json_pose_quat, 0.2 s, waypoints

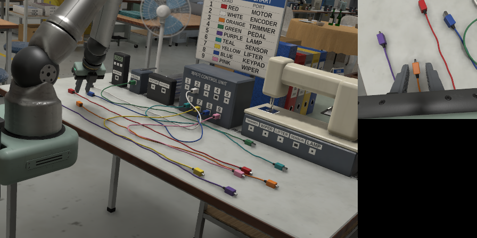R 465 326 871, 14 47 -87, 96 -29 0, 30. Base. Camera -615 -978 1364, 75 58 -32, 64 -76 14
{"arm": {"position": [0.465, 0.326, 0.871], "rotation": [0.152, -0.775, -0.578, -0.206], "gripper": 0.030}, "base": [0.000, 0.000, 0.000]}

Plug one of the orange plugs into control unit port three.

{"arm": {"position": [0.461, 0.329, 0.866], "rotation": [0.158, -0.768, -0.586, -0.204]}, "base": [0.000, 0.001, 0.000]}
